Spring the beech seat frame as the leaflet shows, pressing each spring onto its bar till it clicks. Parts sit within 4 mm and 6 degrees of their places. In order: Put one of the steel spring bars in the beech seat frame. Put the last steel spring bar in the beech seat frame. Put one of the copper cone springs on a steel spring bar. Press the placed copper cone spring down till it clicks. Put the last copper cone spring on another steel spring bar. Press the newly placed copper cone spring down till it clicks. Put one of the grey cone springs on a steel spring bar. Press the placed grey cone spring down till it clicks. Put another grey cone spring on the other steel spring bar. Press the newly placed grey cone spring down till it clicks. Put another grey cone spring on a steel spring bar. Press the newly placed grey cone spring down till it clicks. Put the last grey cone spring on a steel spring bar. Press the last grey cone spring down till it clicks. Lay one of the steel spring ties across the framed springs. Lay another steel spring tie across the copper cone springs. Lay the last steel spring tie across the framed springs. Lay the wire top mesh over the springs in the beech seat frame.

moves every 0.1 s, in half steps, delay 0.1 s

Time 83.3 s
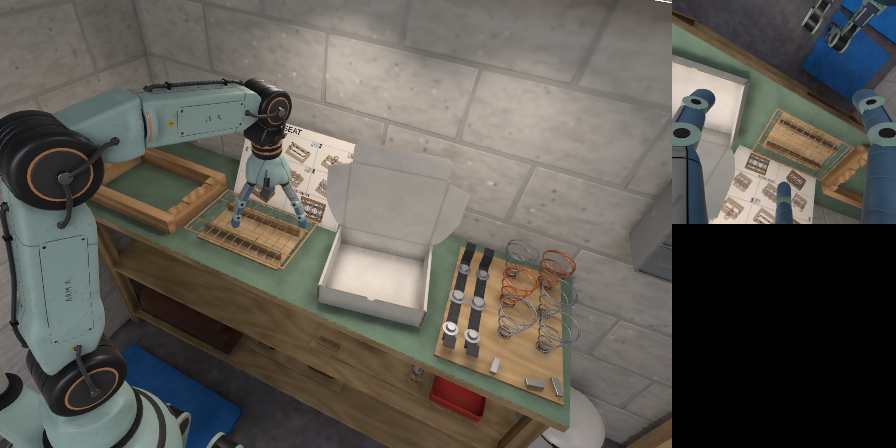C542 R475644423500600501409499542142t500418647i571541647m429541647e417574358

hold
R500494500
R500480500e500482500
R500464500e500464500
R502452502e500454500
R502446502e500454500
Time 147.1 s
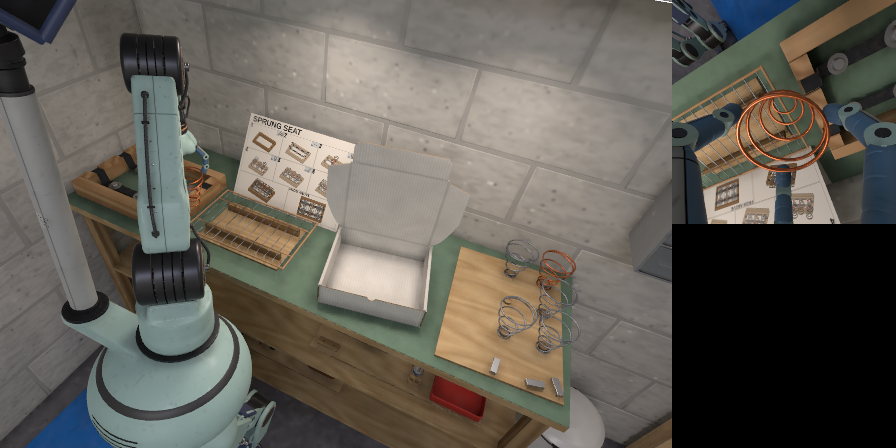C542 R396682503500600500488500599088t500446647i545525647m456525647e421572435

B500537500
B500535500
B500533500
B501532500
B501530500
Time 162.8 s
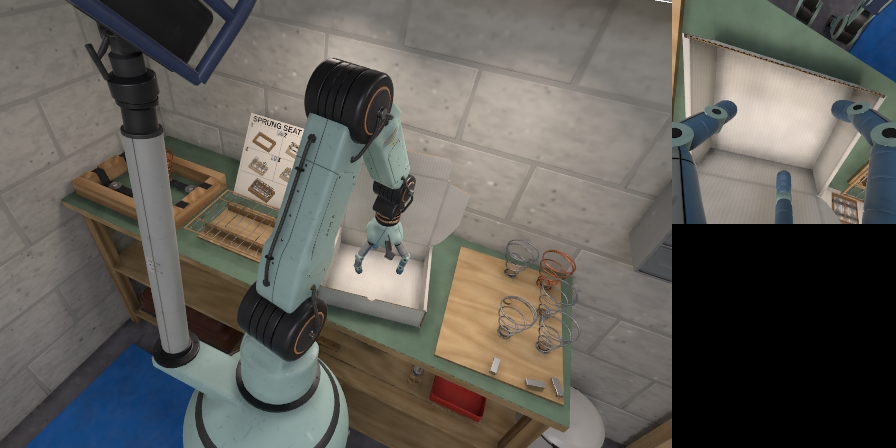C542 R544692434500600500412500547105t500440646i552530647m447530647e512562389

B500493500
B501493501
B501492501
B500491500
B500491499
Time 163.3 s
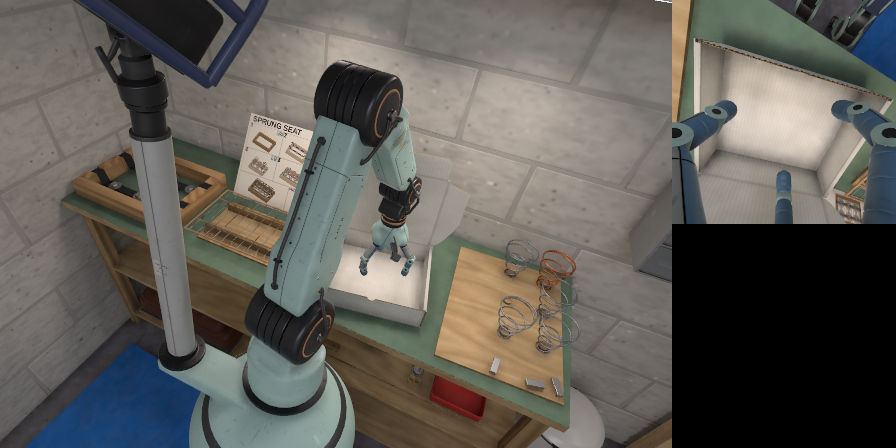C542 R548692432500600500411500546105t500440646i552530647m447530647e516562388

R500500498 B500491500
B500490500
B500489500
B500489500
B500490500
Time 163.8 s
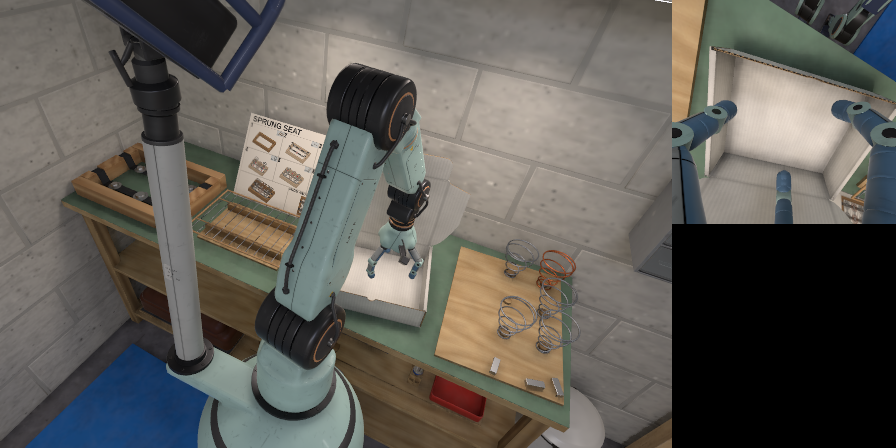C542 R553692430500600500411500547105t500440646i552530647m447530647e521562386

B501490500
B501489500
B500489500
B500490500
B500490500
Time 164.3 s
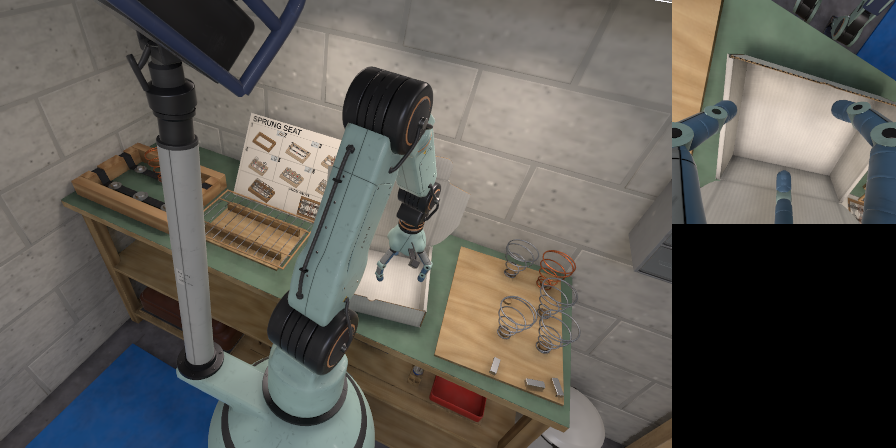C542 R558693428500600500411500547105t500440646i552530647m447530647e525562384

B500490500
B500491500
B501491500
B501491500
B500492500
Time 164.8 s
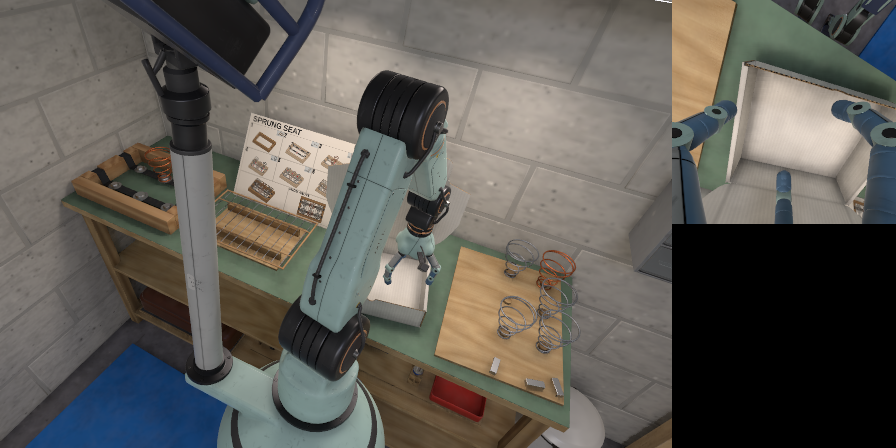C542 R563692426500600500411500546105t500440646i552530647m447530647e530562382

B500493500
B500494500
B500495501
B500496501
B500496500
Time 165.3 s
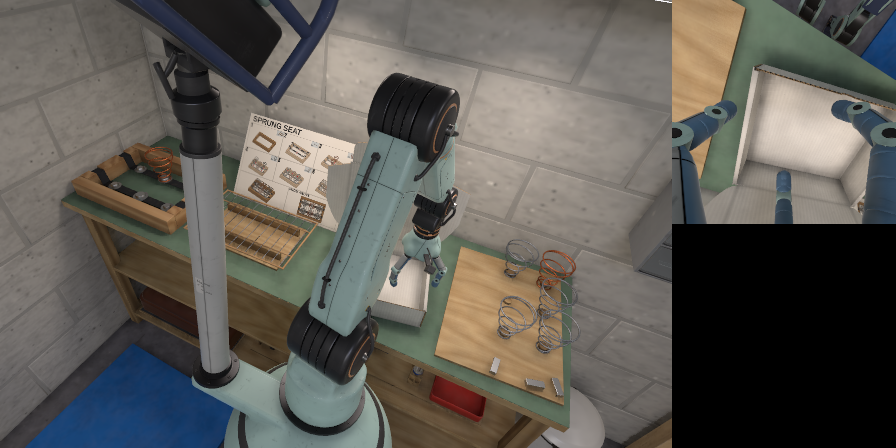C542 R566692424500600500411500546105t500440646i552530647m447530647e534562380

hold
B500498500
hold
hold
hold
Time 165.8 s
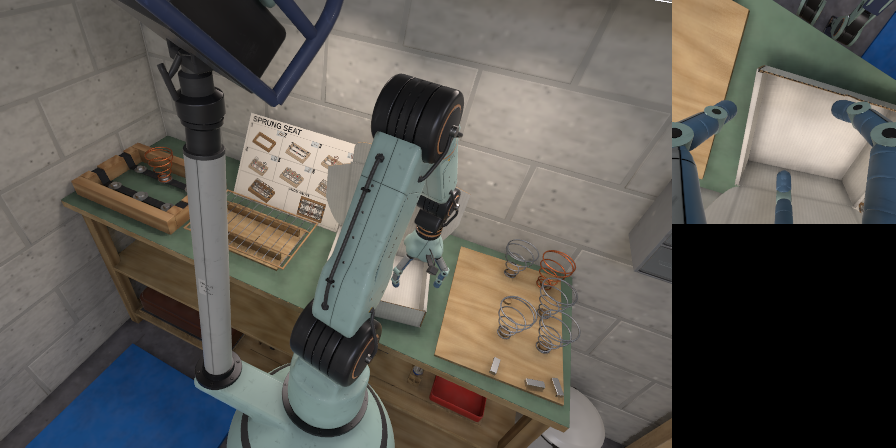C542 R567692424500600500411500546105t500440646i552530647m447530647e535562380

hold
hold
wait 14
B500499500
B500496500
B500492500
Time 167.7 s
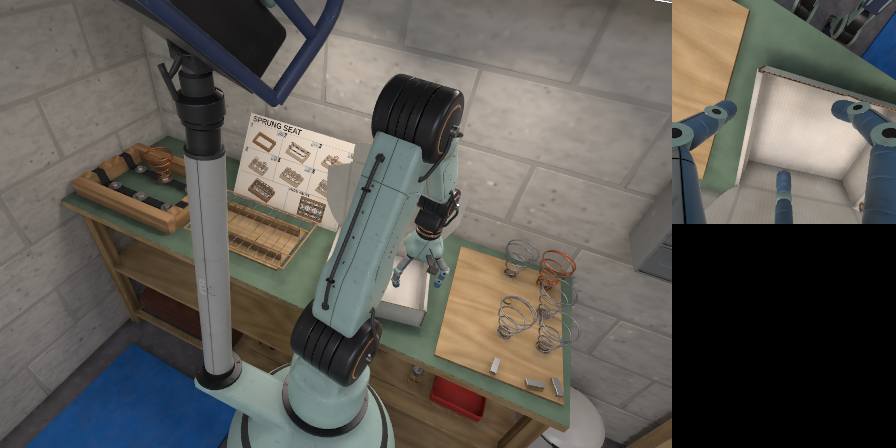C542 R568692424500600500411500546105t500440646i552530647m447530647e535562380

B499488500
B499484500
B499480500
B499476500
B499474500
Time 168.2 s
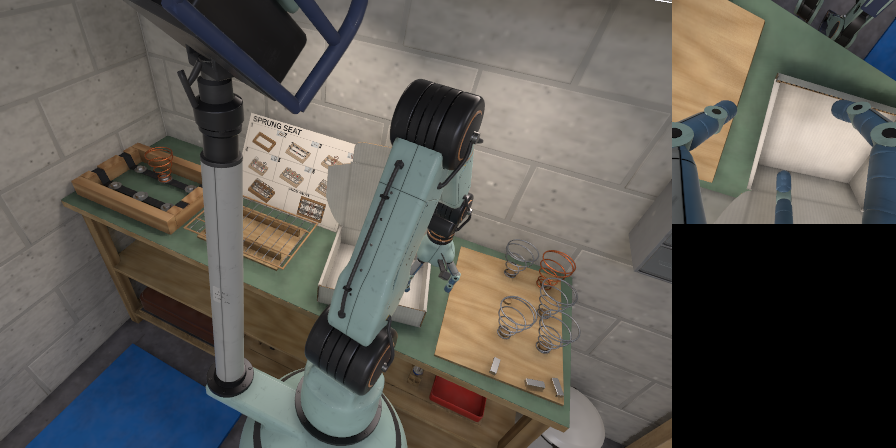C542 R576692420500600500411500546105t500440646i552530647m447530647e544562375

B499471500
B498468500
B498467501
B499465501
B499464500
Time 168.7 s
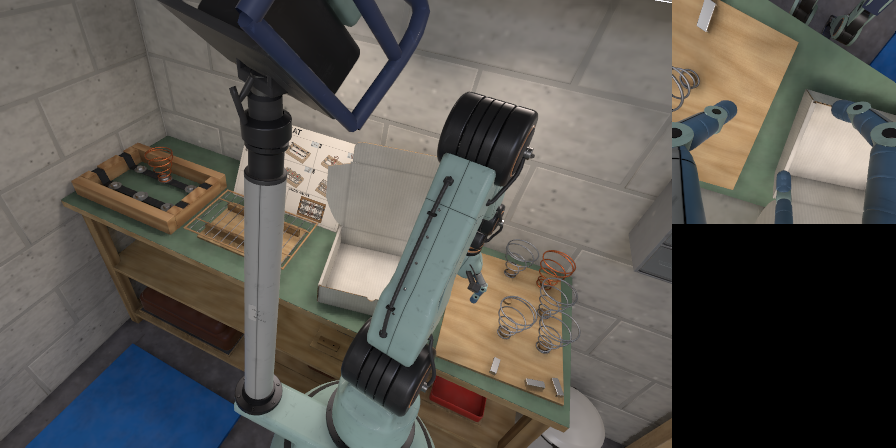C542 R592692412500600500411500546105t500440646i552530647m447530647e559562368

B498463500
B498462500
B498462500
B498462500
B498463500
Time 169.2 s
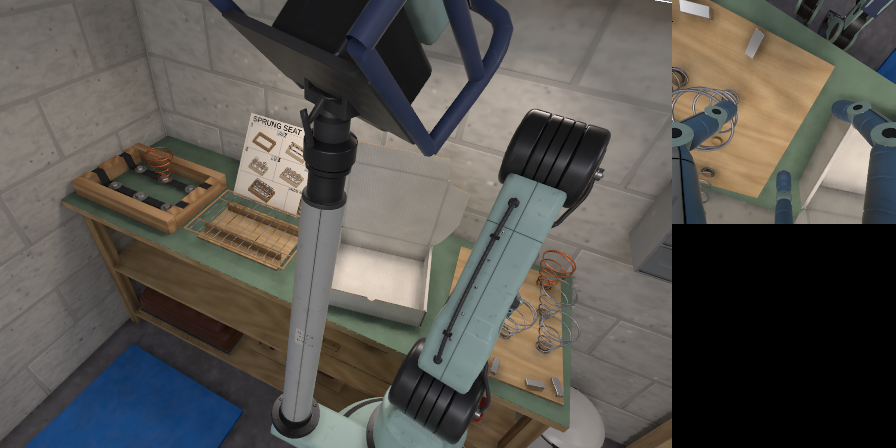C542 R610692402500600500411500546105t500440646i552530647m447530647e578562358

B499464500
B499466500
B499469501
B498471501
B498474500
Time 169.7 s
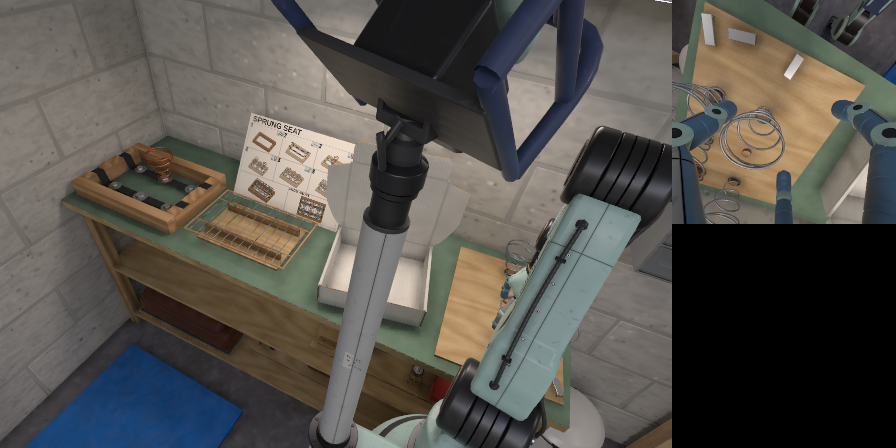C542 R625692395500600500411500546105t500440646i552530647m447530647e591562352

B499476500
B499480500
B499483500
B500487500
B500491500
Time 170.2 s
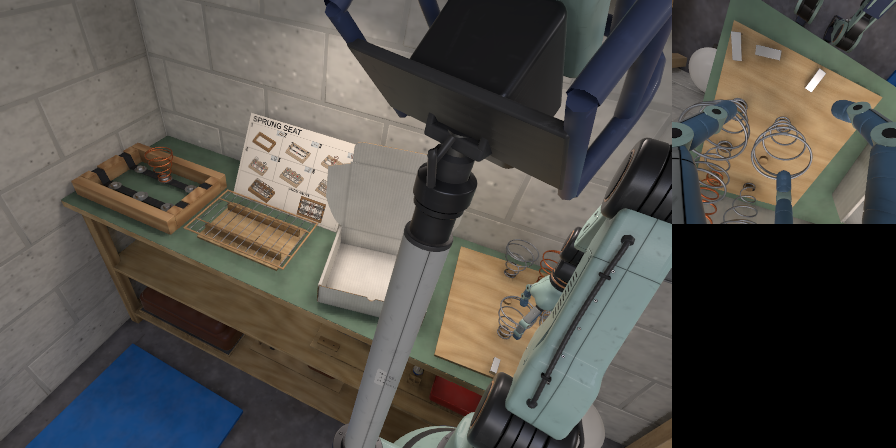C542 R635692390500600500411500546105t500440646i552530647m447530647e602562346

hold
hold
hold
R510500516
R525500534
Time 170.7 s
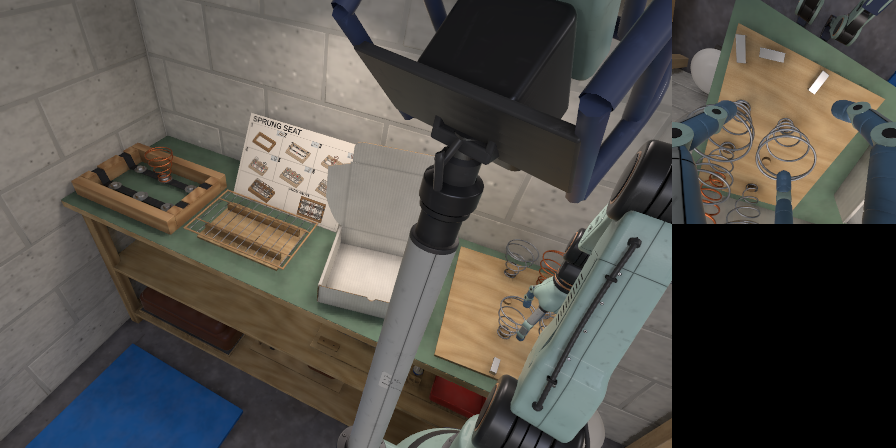C542 R637692390500600500411500546105t500440646i552530647m447530647e605563346

R542500557
R553502573
R560502584
R561500587
R563500587
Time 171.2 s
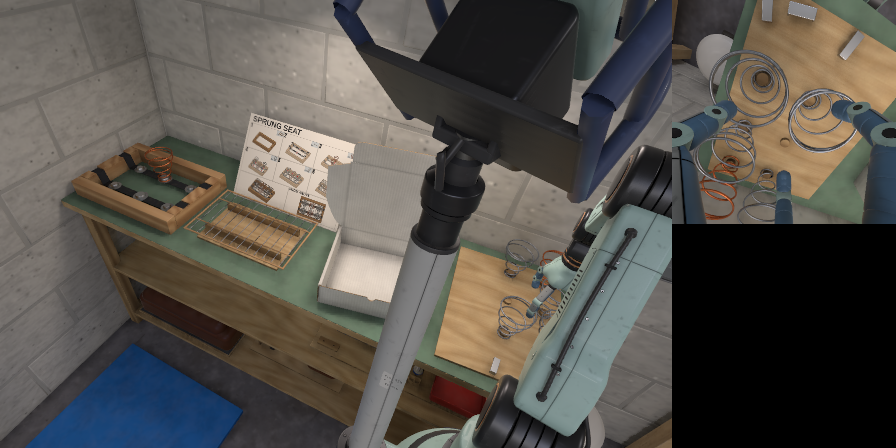C542 R650692408500600500411500546105t500440646i552530647m447530647e612570355

R563502589
R563502589
R563502589
R563502587
R563500587
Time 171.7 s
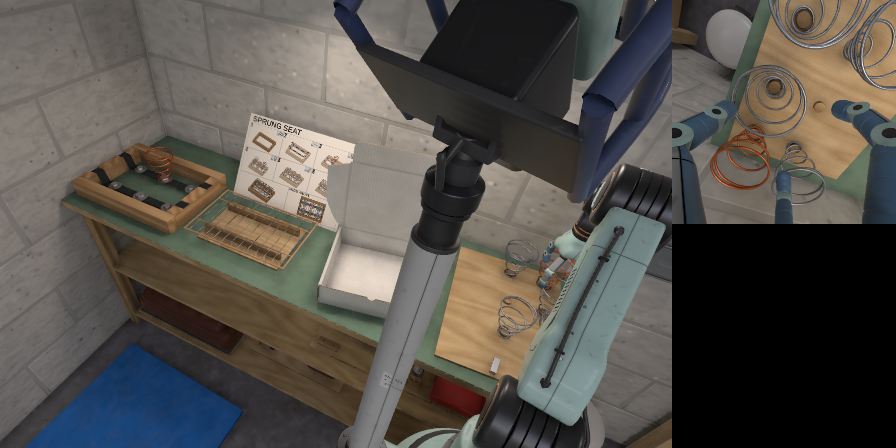C542 R667693432499600500411500546105t500440646i552530647m447530647e622585369

R560500584
R556502580
R541504559
R525506534
R512502516
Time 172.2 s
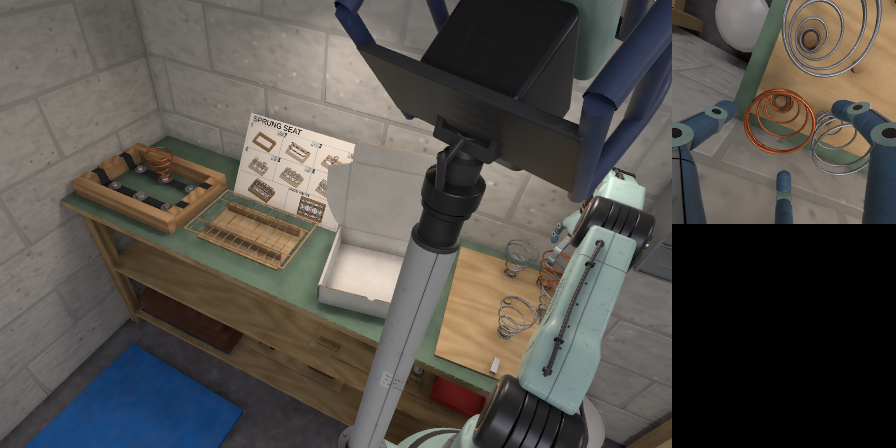C542 R680693452499600500411500546105t500440646i552530647m447530647e632610382

hold
hold
hold
hold
hold
R502500502
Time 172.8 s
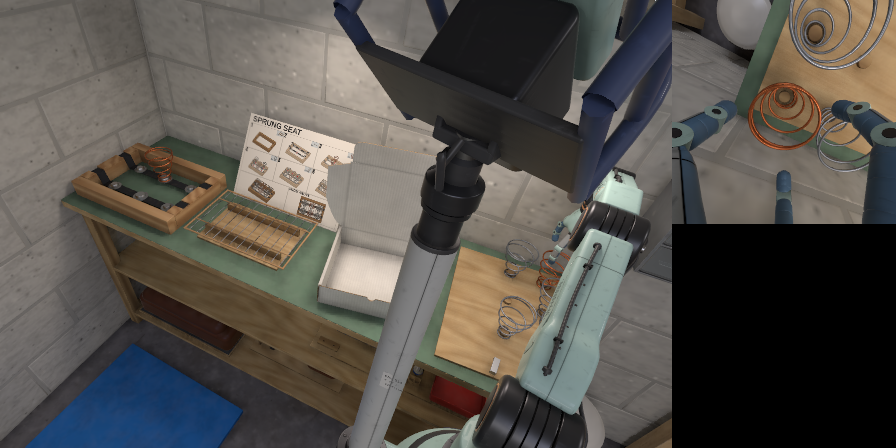C542 R681693453500600500411500546105t500440646i552530647m447530647e632613383

hold
hold
hold
R498512500498500500500
R496524499
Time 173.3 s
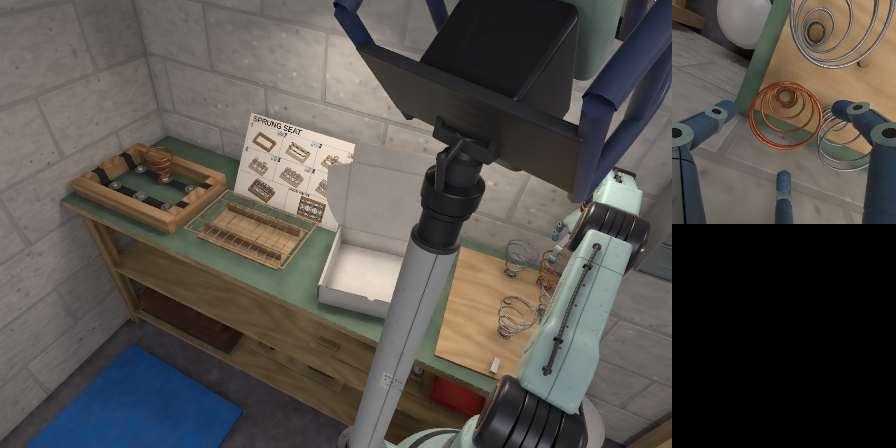C542 R681693453500600500411500546105t500440646i552530647m447530647e633614383

R496534501
R496536501
R498532500
R500524500
hold
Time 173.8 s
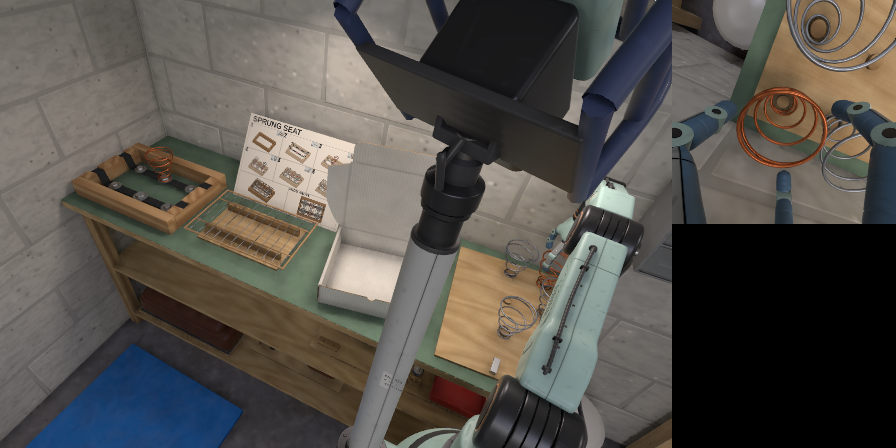C542 R680702453500600499411500546105t500440646i552530647m447530647e633617384

R500504500
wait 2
R502498498
R503496496t500505500i495497500m505498500
Rt500501500i498499500m502499500
Rt500503500i495497500m505498500
